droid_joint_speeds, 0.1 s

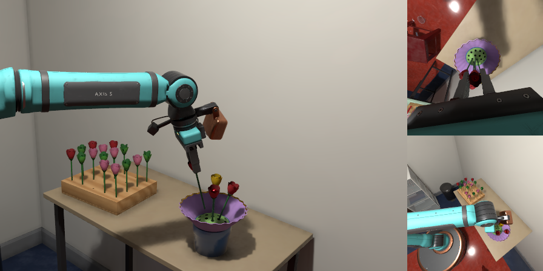R joints 40 -11 103 0 72 9, 473 -351 279, 21 -18 -96, 76 65 4, 24. Base. Camera -539 -761 735, 88 34 -32, 38 -93 6

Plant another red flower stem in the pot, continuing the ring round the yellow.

[0.00, 0.02, 0.11, 0.00, -0.13, 0.00, 0.80, 0.000, 0.000, 0.00]
